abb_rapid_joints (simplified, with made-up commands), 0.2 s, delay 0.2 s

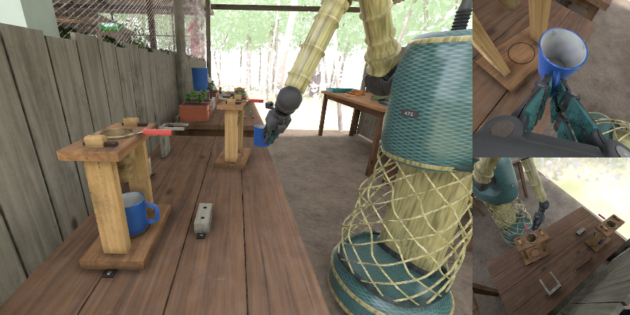R joints 139 -11 1 116 -45 -45 -34, 630 -288 906, -10 -63 -77, -99 17 -1, 10. Torso joints 598. Base. Camera 1170 537 1187, -40 -84 -36, -91 42 2
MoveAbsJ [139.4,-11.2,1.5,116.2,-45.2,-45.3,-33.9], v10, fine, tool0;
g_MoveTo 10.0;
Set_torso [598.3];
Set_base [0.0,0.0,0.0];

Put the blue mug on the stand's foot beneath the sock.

MoveAbsJ [141.8,-11.0,1.0,125.5,-66.6,-35.2,-27.7], v200, fine, tool0;
g_MoveTo 0.0;
